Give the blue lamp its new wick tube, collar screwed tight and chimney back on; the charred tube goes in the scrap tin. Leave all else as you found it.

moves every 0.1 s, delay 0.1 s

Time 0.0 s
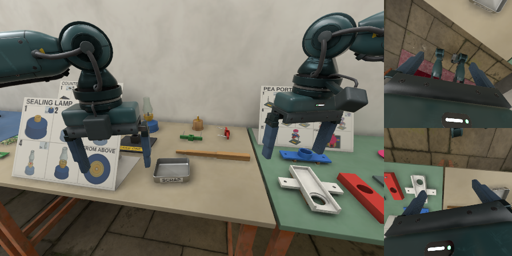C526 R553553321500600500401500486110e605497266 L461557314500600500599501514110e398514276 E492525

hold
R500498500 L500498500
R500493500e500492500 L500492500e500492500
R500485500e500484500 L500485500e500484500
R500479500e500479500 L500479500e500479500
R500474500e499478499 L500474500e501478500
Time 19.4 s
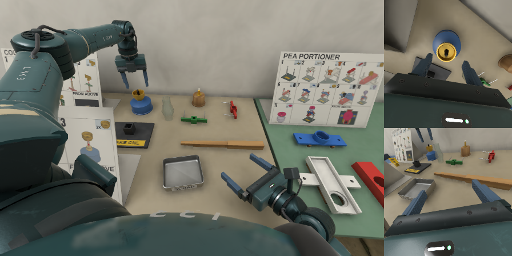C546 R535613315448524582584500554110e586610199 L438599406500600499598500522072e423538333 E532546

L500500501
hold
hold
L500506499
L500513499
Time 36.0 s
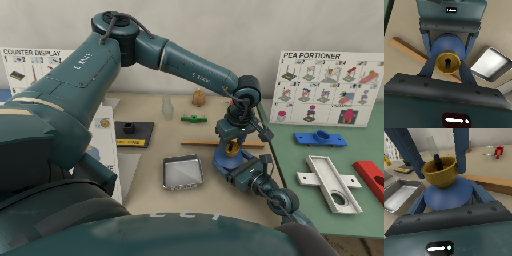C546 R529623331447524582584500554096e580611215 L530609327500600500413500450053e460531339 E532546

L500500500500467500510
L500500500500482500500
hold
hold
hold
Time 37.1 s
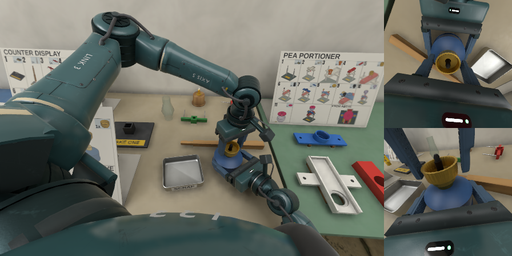C546 R530623331447524582584500554096e580611215 L530610327499600500407500464063e460531339 E532546

L500500500500554500500
L500500500500554500500e500500500
L500500500500555500500
L500500500500555500500
L500500500500554500500
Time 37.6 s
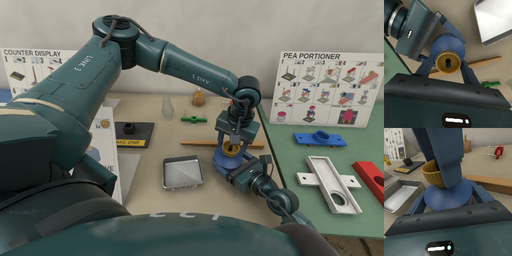C546 R530623331448524582584500554096e580611215 L530610327499600500420500561063e460532339 E532546

L500500500500554499500
L500500500500555499500
L500500500500555500500e499499500
L500500500500554500500
L500500500500554500500
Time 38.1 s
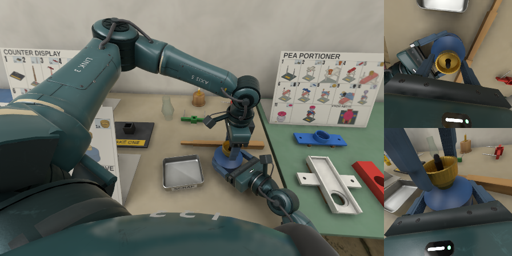C546 R530623331448524582584500554096e580611215 L530609327500600500510500600063e459534339 E532546

L500501500500554500500
L500500500500554500500
L500500501500553500500e500499500
L500500500500546500500
L500500500500535500480
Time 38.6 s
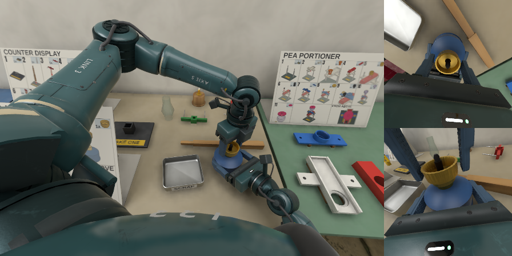C546 R530623331448524582584500554096e580611215 L530610327500600500588500547063e459535339 E532546

L500500500500520500500
hold
hold
L500500500500498500500
L500500500500488500500
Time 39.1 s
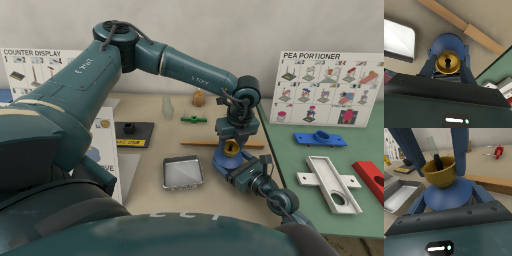C546 R530623331448524582584500554096e580611215 L530610327500600499597501524053e459535339 E532546

L500500500500476500500
L500500500500460500500
L500500500500448500500e500497500
L500500500500443500500
L500500500500442500500
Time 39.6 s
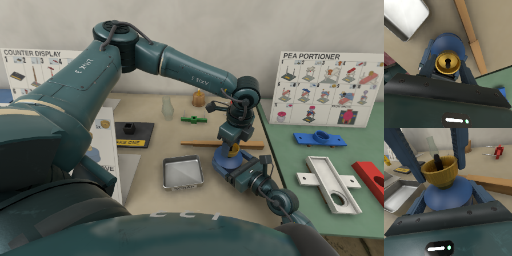C546 R530624331448524582584500554096e580612215 L530610327500600500562500579053e459535339 E532546

L500500500500441500500e502496499
L500499500500441500500
L500500500500441500500
L500500500500442500500
L500499500500442500500
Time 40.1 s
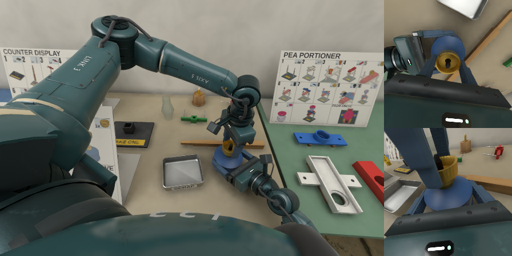C546 R529623331448524582584500554096e580611215 L530609327500600500459500591053e459533339 E532546

L500499500499441500500e500497500
L500499500499441500500
L500500500500442500500
L500500500500446500500e502495499
L500499500500450500500
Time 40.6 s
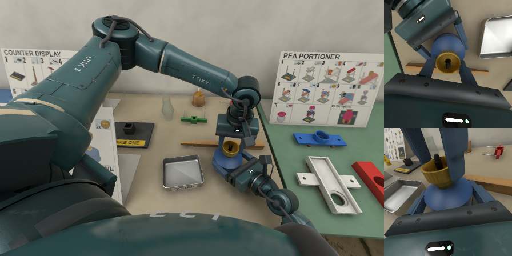C546 R530623331447524582584500554096e581611215 L530610327500600500400500507053e460533339 E532546

L500499500500451500500
L500498500500450500500
L500497500500454500500
L500496500500462500500
L500497500500478500500
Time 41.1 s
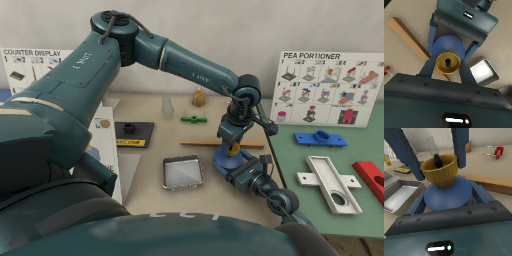C546 R529623331448524582584500554096e580611215 L530609327500600500431500428053e460531339 E532546

hold
L500500500500499500500
hold
L500499500
L500493500
L500485500
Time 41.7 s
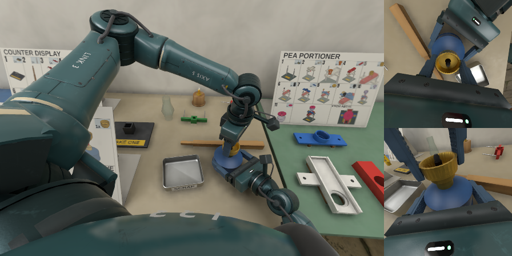C546 R529623331448524582584500554096e580611215 L530608327500600500441500420053e460530339 E532546

L500478500
L500475501
L500482509
L499493520
L499504535
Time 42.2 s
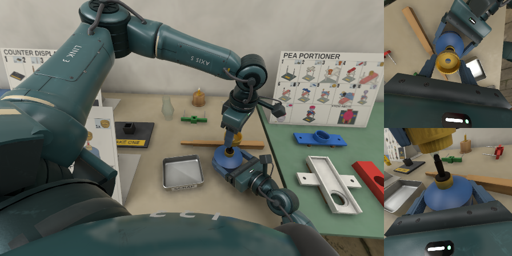C546 R529623331448524582584500554096e580611215 L530598330500600500440500420053e458526338 E532546

L498511546e499509502
L498516552e503511502
L498519553e504512501
L498524551
L498527548
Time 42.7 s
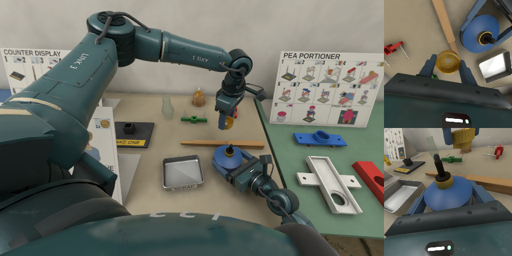C546 R530623331448524582584500554096e580611215 L529605355500600499440499420053e458531339 E532546

L497534540
L498539530
L498537518
L499530508
L500521502
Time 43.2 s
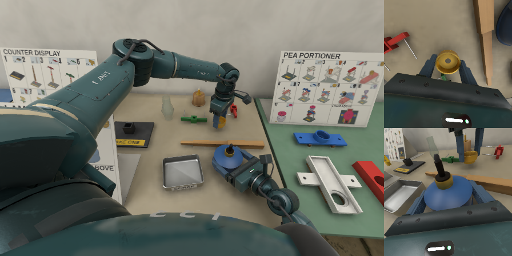C546 R529623331448524582584500554096e580611214 L528623372500600499441500420053e465543339 E532546

L501512500
L501505500
hold
hold
L500500500
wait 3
L500501500500500500518
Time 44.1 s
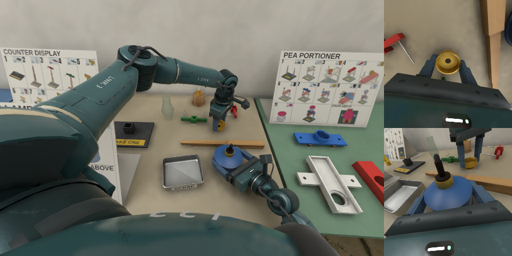C546 R530623331448524582584500554096e580611215 L528627372500600500440500420053e466546339 E532546

hold
L500502500
hold
hold
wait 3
L500497500
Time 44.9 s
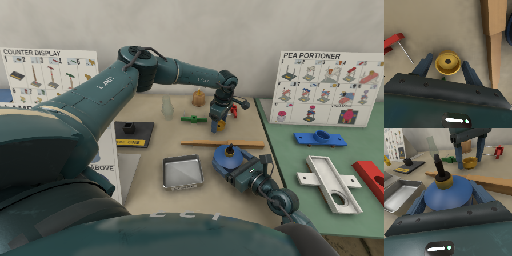C546 R530623331448524582584500554096e580611215 L528627372500600500440500420071e467547339 E532546

L500492500
L500487500500500500460
L500484498500501501500
L501482492500503501500
L501481483501505501500
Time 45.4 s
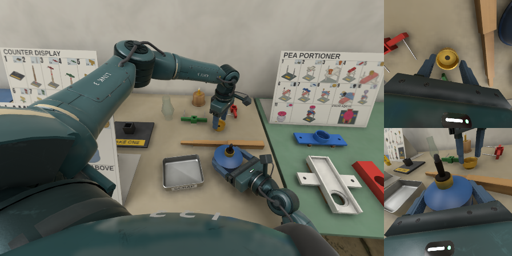C546 R530623331448524582584500554096e580611215 L528622371499600500439500420054e466544339 E532546

L502479474502508502500
L503477466503512503500
L503475461503514504500
L503476460503513504500
L502478464503512503500
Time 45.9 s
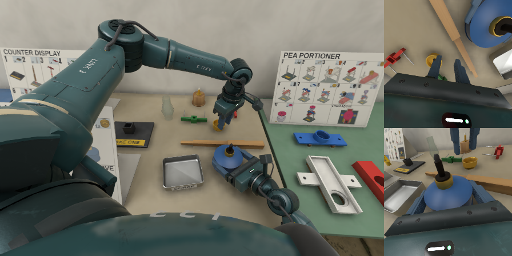C546 R530623331448524582584500554096e580611215 L529609355495600506425500434031e462534339 E532546

L501483470502510502500
L501486475502509502500
L501488473502510502500
L501488470502510502500
L501489469502510501500e505488497
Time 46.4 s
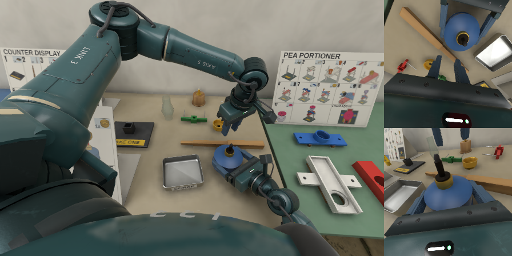C546 R529623331448524582584500554096e580611215 L529601339493599512414500449031e462527338 E532546

L501491472502509501500e505488497
L500495481501507501500
L500497489
L500499495500501501500
hold
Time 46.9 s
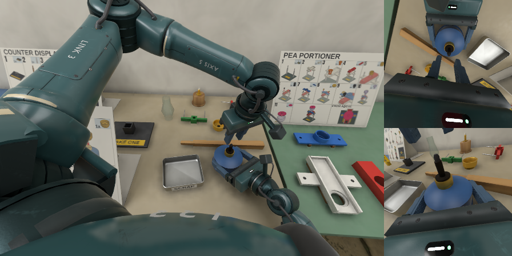C546 R530623331448524582584500554096e580611215 L529598328493599516408500460031e464523337 E532546

L500500501500500500500
hold
L500502500
L499508500
L498514501
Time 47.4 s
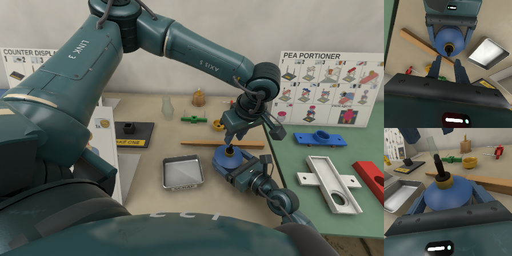C546 R530623331448524582584500554096e580611215 L529598328493598516408500460031e464523337 E532546

L499520501
L500522500
L500519499
L500512500500500500468
L500506500
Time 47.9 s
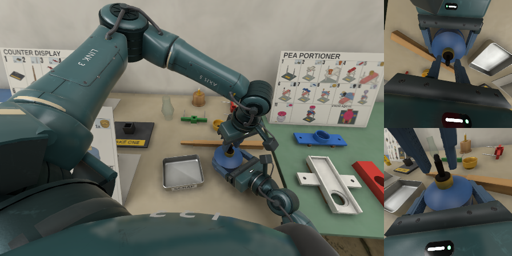C546 R530623331448524582584500554096e580611215 L529608328493598516408499460030e466528338 E532546

L500502500
hold
hold
hold
hold
L500493500
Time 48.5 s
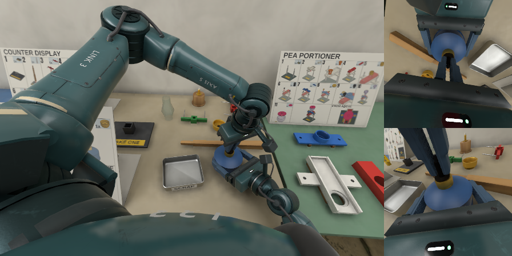C546 R530623331448524582584500554096e580611215 L529609328493598516408499460010e466529338 E532546

L500485500
L500478500
L500474500
L500474500500501500500
L498479500498503499500e492488498
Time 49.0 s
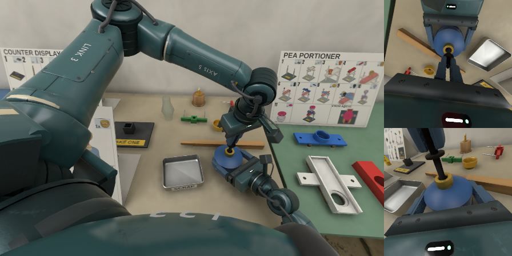C546 R530623331448524582584500554096e580611215 L529599328493598516408500460010e464524337 E532546

L493489498494508498500
L487499496489514496500
L479507493484520496500
L474511491480524497500
L471513490478527498500
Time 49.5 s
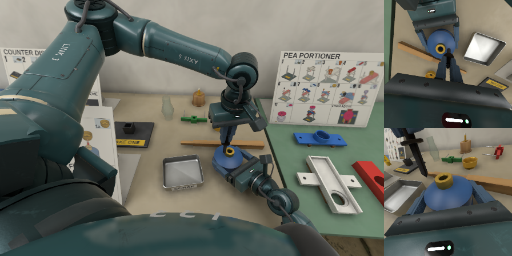C546 R530623331448524582584500554096e580611215 L522597325500600497401499484010e452525338 E532546

L470513490478527500500
L471512491479525502500
L474510492482523503500
L474508493484521505500
L473507494485519506500
